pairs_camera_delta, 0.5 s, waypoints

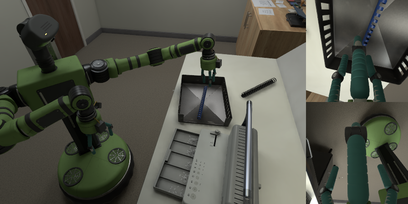R -222 156 750, 5 74 67, -88 35 -33, 102. L 311 -113 1028, 20 78 60, -88 41 -23, 45. Camera 722, -5 -74 -67

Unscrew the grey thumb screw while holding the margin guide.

R: position x=+0 y=+0 z=+0 | L: position x=+0 y=+73 z=-106 rotation rx=+4.8 ry=+21.5 rz=+10.2 grip=-45
